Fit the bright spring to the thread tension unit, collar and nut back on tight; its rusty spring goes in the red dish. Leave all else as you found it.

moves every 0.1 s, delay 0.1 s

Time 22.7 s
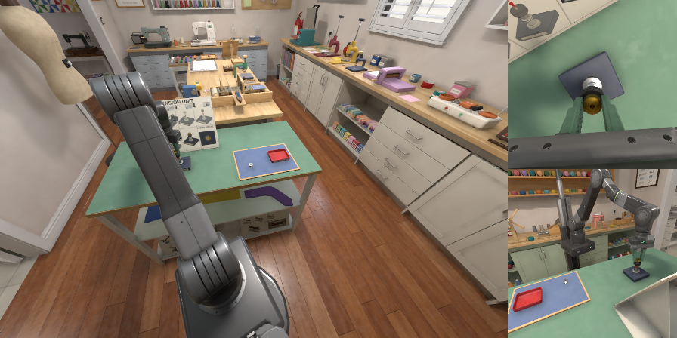C546 R398646420500600499600500507026e429542346

R501499499500468500500
R501499499500488500500
hold
hold
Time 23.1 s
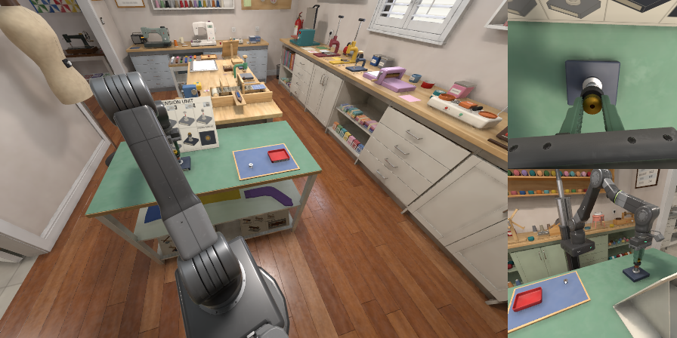C546 R398646420500600499594500535026e429542346

R501499499500500500510
R501499499500500500508
hold
hold
R500500499500504500500
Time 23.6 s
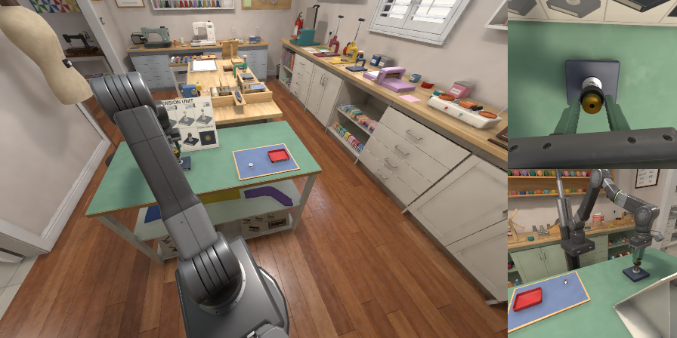C546 R398646420501600499594500535034e429542346

R500500499500523500500
R500499499501543500500
R500499499501553500500
R500499499500555500500
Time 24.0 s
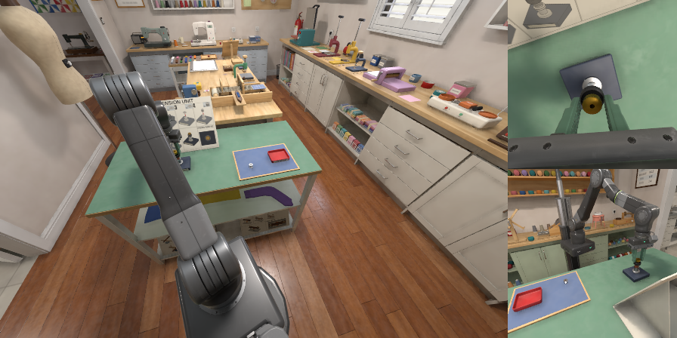C546 R398646420500600500598500482034e429542345

R501499500500555500500
R501499500500555500500
R501499499500555500500
R500499499500556500500
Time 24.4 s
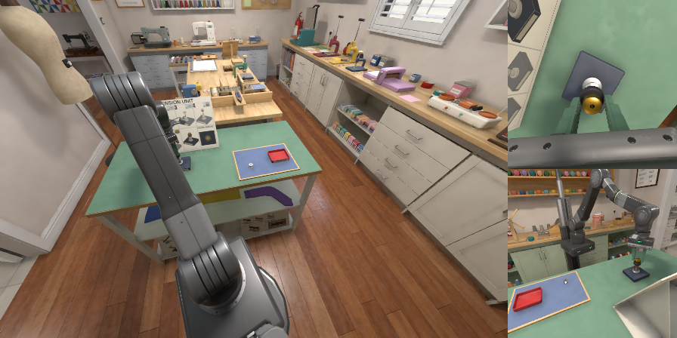C546 R398646420500600499554500416034e429542345

R500499499500556500500
R500499499500555500500
R501499499500555500500
R501500500500555500500
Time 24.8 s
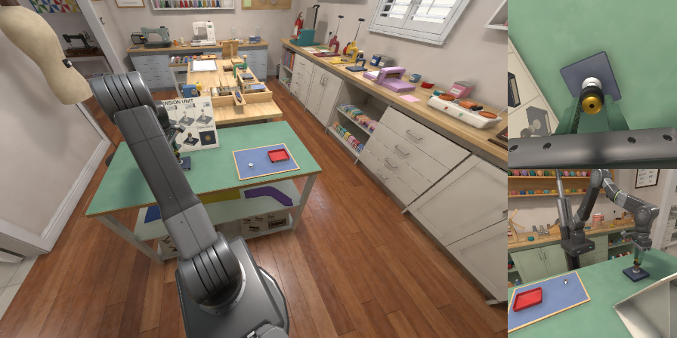C546 R398646420500600500475500403034e429542345

R501500500500555500500
R501499499500555500500
R501499499500555500500
R500499499500555500500
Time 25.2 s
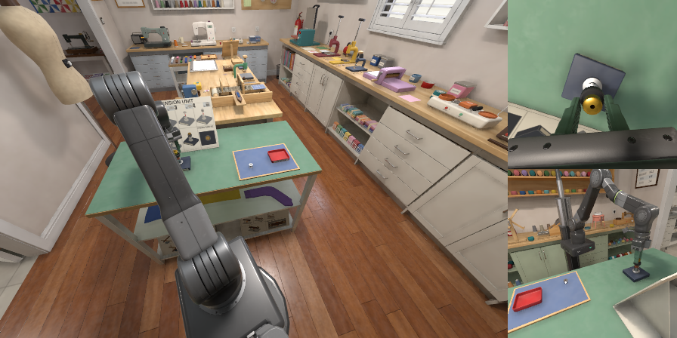C546 R398646420500600500412500453034e429542345

R500499499500555500500
R500499499500555500500
R501499499500555500500
R501500499500555500500
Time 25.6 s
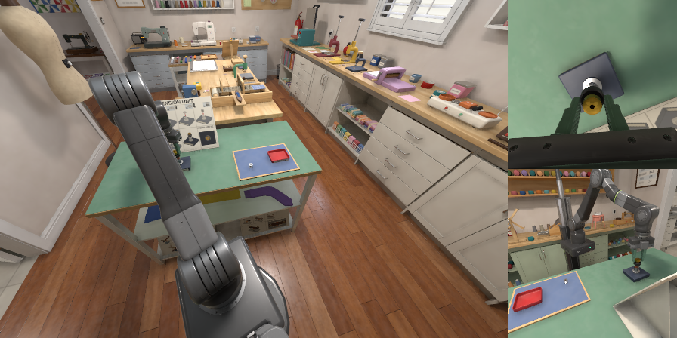C546 R398646420500600500405500532034e429542345

R501499499500555500500
R501499500500555500500
R500499500501556500500
R500500499501556500500
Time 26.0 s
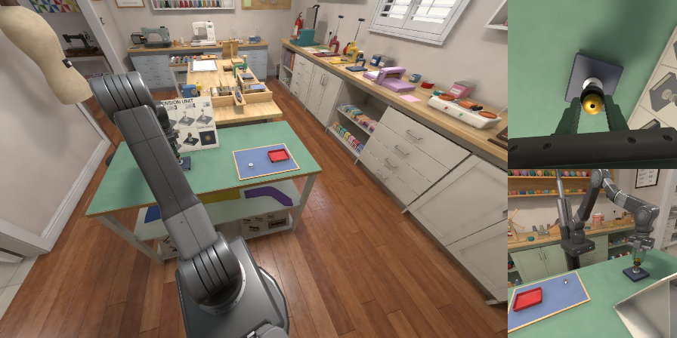C546 R398646420501600500459500591034e429542345

R501499499500555500500
R501499499500555500500
R501499499500555500500
R500499499500551500500
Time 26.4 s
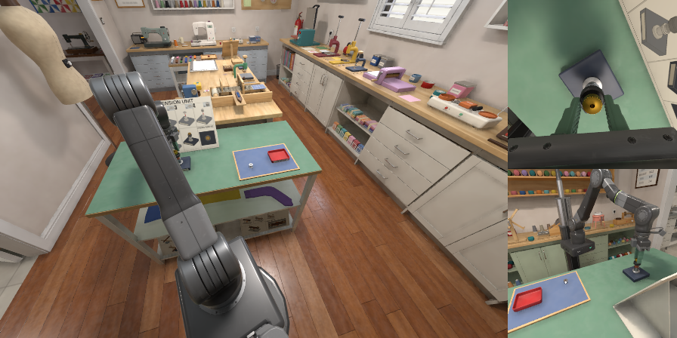C546 R398646420501600500539500592034e429542345

R500499500500532500500
R500500499501512500500
hold
R501499499500500500488
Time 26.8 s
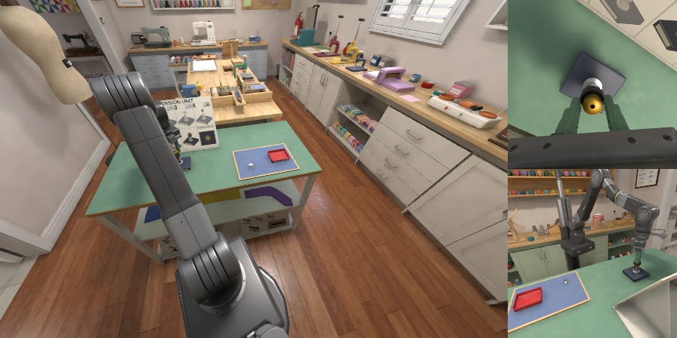C546 R398646420501600500564499577034e429542345

hold
hold
hold
hold
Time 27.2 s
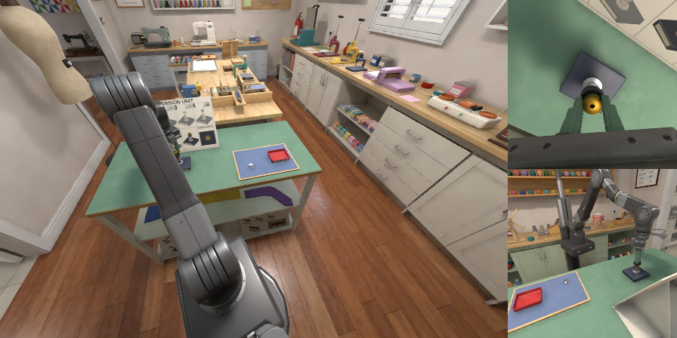C546 R398646420501600500564500577026e429542345

hold
R500499499500496500500
R500499499500477500500
R500499499500456500500
R500499499500447500500
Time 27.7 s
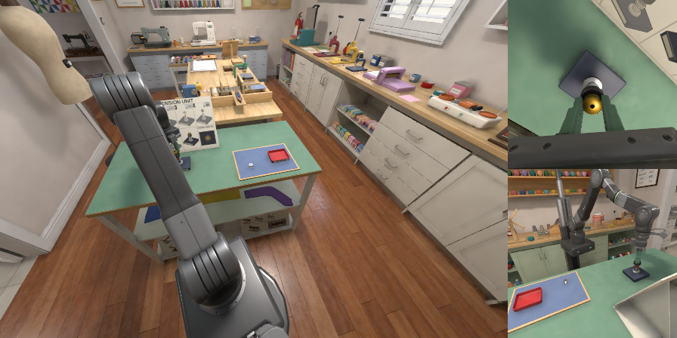C546 R398646420501600500535500594026e429542345

R500499499500445500500
R500498499500445500500
R500498499500445500500
R500498499500445500500
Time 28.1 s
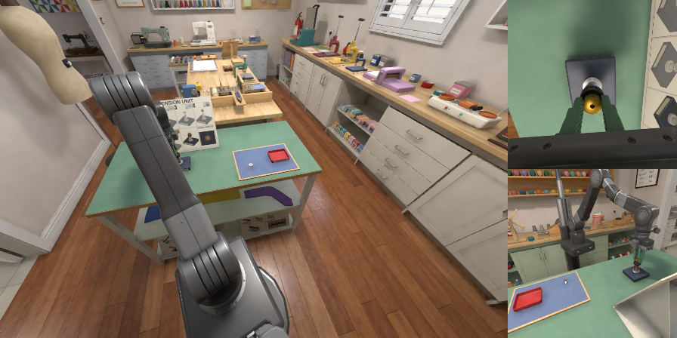C546 R398646420501600501456500590026e429542345

R500498499500444500500
R500498499500444500500
R500498499499445500500
R500498499499445500500
